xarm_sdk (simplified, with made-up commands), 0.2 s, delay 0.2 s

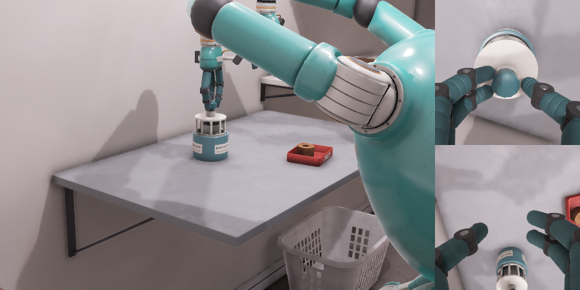R 593 -216 954, 1 0 -100, -100 1 -1, 41, tips 0 -30 145, 12 28 147, -12 28 147. L 596 19 882, 0 0 -100, -37 93 0, 28, tips 0 23 146, 12 -21 147, -12 -22 147. Base. Camera -360 1195 1206, 60 -75 -28, -78 -62 2
right.set_servo_cartesian([593.0, -216.2, 954.0, -179.6, -0.1, -90.5])
right.set_gripper_position(275)
right.move_thumb(0.0, -29.6, 145.1)
right.move_index(11.5, 28.3, 146.8)
right.move_middle(-11.5, 28.2, 146.6)
left.set_servo_cartesian([595.7, 18.8, 881.5, -179.8, -0.2, -158.0])
left.set_gripper_position(187)
left.move_thumb(0.0, 23.1, 145.8)
left.move_index(11.5, -21.2, 146.8)
left.move_middle(-11.5, -22.3, 147.0)
base.move(0.0, 0.0, 0.0)

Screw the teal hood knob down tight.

right.move_thumb(0.0, -29.7, 145.1)
right.move_middle(-11.5, 29.1, 146.2)
left.set_servo_cartesian([596.4, 18.3, 879.5, -179.8, -0.2, -172.1])
left.set_gripper_position(33)
left.move_thumb(0.0, 3.9, 138.7)
left.move_index(11.5, -6.4, 141.9)
left.move_middle(-11.5, -7.5, 141.8)
base.move(0.0, 0.1, 0.0)
